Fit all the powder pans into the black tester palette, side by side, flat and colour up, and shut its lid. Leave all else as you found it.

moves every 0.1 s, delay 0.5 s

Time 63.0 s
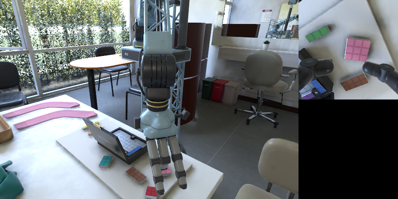C522 R514596362500600500526500403047t500464658i530625657m500534660r470625656e509452450

hold
hold
R501506500
R501512500
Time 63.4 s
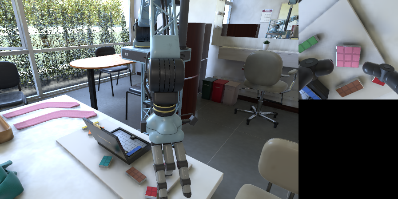C522 R517597360500600501521501402047t500464658i530625657m500534660r470625656e511454449

R501515500
R501512500t500501500m500498500
R500507501t500500501i500499501r500499501
R500504500t500501500i500495505m500497499r500494505
Rt500502500i500501500m500498500r500499500
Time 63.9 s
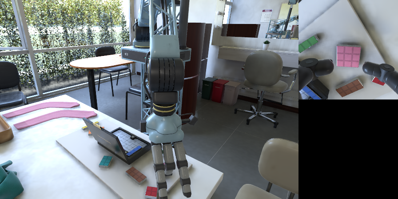C522 R517599360500600500522500402047t500464658i530625657m500534660r470625656e511456448

R500501500t500504499i500501499m500495500r500501499
hold
Rt500504499m500495500
Rt500502500m500499500
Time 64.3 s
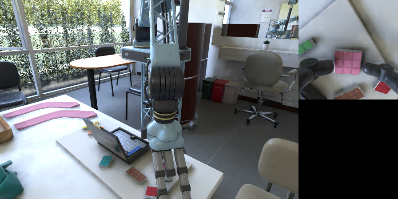C522 R517603360500600501522501402045t500464658i530624657m500533660r470625657e512458447

R500499500t500503499i500500499m500497499r500495504
R500494500i500498501r500493506
R498489501500499500500i500498502r500493506
R492481506499494500500i500499500m500497499r500493505
